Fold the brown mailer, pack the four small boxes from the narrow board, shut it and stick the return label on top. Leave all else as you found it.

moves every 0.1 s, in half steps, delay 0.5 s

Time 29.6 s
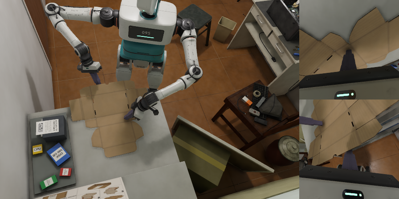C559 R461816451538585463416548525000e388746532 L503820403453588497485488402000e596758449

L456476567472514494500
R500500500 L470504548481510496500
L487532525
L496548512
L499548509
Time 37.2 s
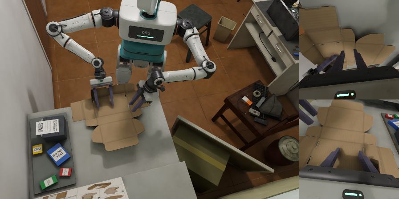C559 R472819420522565427404500471076e394753503 L512802410456586474544495410044e613749452

L528520431524428528500
L516514457515456516500e494504498
L505506486
L500500497500498500500
hold
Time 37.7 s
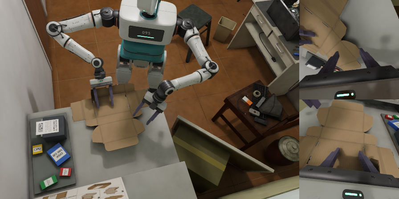C559 R472819420522564427404500471076e394753503 L525802391457584467589532468082e616752454

L498506499
L500524500498500499500
L500540500
L488538493500498500500
L469526488
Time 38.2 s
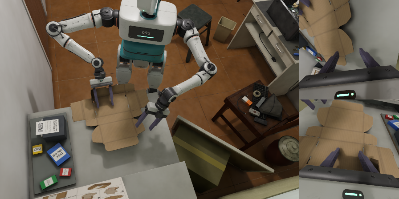C559 R472819420522564427404500471076e394753503 L529804382459584464589546505082e615754454

R493522502 L455514487
L453502486497502500494
L474484496490506503500
R496522502 L493470510484512505476
L501458523473526513500
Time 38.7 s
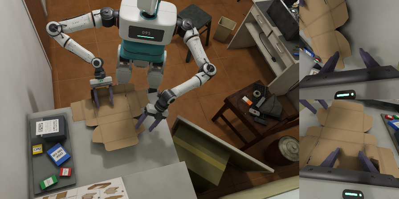C559 R472819420522564427404500471076e394753503 L528811382459583463589546505082e614757454

R493522502 L498454533467542518484
L502456538470552520500
L499460539476558519486
L500466534483558520500
L498470533490556517489
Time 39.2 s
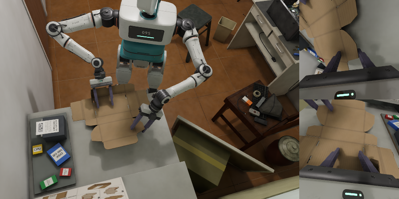C559 R472819420522564427404500471076e394753503 L521809381456580459588548498058e611757453

L499476532495552514500
L496480529499548512482
R496522502 L497488518501530508500
L498496506500510503500
R496522502
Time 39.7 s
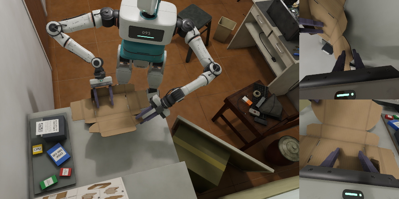C559 R471819420522564427404500471076e394753503 L521797391425559471564556448029e626763461

L498500506497504498500
L495490521477518501500
R493522502 L487480542457530501500
L481476560447522491500
L476478574443510480500
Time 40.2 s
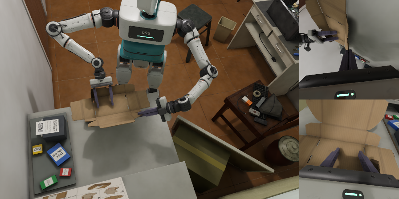C559 R472819420522564427404500471076e394753503 L521793397414551496538560430002e622767460

L471486580442506478500
L470496582445504477500
L471508580448504477500
L471518578452504477500
L473526567460502480500
